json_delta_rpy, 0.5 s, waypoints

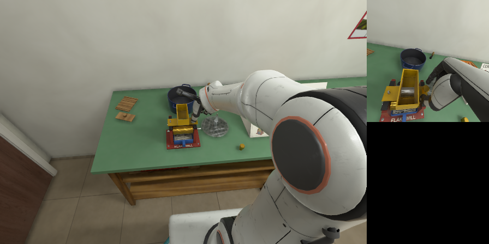R 590 41 172, 11 25 -96, 91 -42 0, 22, tips 21 36 176, 21 97 178, 9 62 105, -14 57 94, -31 56 84. Base. Head -5 48. Camera 19 150 767, 67 -6 -74, -9 -100 0

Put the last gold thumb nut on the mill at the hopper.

{"arm": {"position": {"x": -0.4, "y": -6.0, "z": 22.6}, "thumb": {"thumb_x": -1.0, "thumb_y": -0.8, "thumb_z": 0.1}, "index": {"index_x": -0.2, "index_y": -0.6, "index_z": -0.1}, "middle": {"middle_x": -0.4, "middle_y": -0.3, "middle_z": -0.5}, "ring": {"ring_x": -0.2, "ring_y": 0.6, "ring_z": -0.5}, "little": {"little_x": 0.3, "little_y": -0.1, "little_z": 0.3}}, "base": {"forward": 0.0, "left": -0.2, "turn_left": 0.0}}
